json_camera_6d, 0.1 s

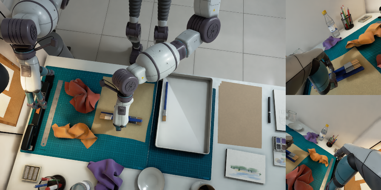R -390 -26 853, -1 29 96, -14 95 -29, 119, tips 21 -14 152, 30 130 154, 6 130 155. L -101 119 1021, 0 29 96, 7 -95 29, 0, tips 25 -44 133, 27 -70 135, 9 -56 79. Base. Camera 1038, 1 -29 -96
{"right": {"position": [-0.390, -0.026, 0.853], "rotation": [0.991, 0.134, -0.029, -0.137, 0.947, -0.289], "gripper": 0.119, "thumb": [0.021, -0.014, 0.152], "index": [0.030, 0.130, 0.154], "middle": [0.006, 0.130, 0.155]}, "left": {"position": [-0.101, 0.119, 1.021], "rotation": [-0.997, -0.070, 0.019, 0.072, -0.954, 0.293], "gripper": 0.000, "thumb": [0.025, -0.044, 0.133], "index": [0.027, -0.070, 0.135], "middle": [0.009, -0.056, 0.079]}, "base": [0.000, 0.000, 0.000]}

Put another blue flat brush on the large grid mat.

{"right": {"position": [-0.390, -0.026, 0.853], "rotation": [0.991, 0.134, -0.029, -0.137, 0.947, -0.289], "gripper": 0.119, "thumb": [0.021, -0.014, 0.152], "index": [0.030, 0.130, 0.154], "middle": [0.006, 0.130, 0.155]}, "left": {"position": [-0.101, 0.119, 1.021], "rotation": [-0.997, -0.070, 0.019, 0.072, -0.954, 0.292], "gripper": 0.000, "thumb": [0.024, -0.043, 0.134], "index": [0.027, -0.071, 0.135], "middle": [0.009, -0.056, 0.079]}, "base": [0.000, 0.000, 0.000]}
